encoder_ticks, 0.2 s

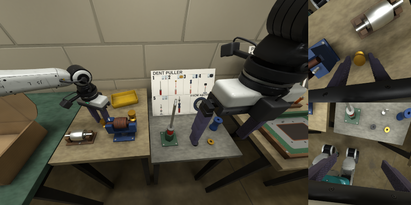R joints 116 56 -83 134 -59 100 -99, 280 -200 213, 0 0 -100, 0 -100 0, 128. L joints 102 36 -114 88 -79 74 23, 512 207 34, 0 0 -100, 42 91 0, 50. Torso joints 321. Base. Camera 152 -10 476, 73 -9 -68, -12 -99 0
3373,2688,1099,3572,1375,3181,925,128,3209,2463,754,3054,1145,2892,2315,50,321,0,0,2048

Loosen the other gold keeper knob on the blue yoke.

3374,2688,1099,3573,1375,3181,925,128,3232,2465,761,3059,1161,2914,2302,50,321,0,0,2048
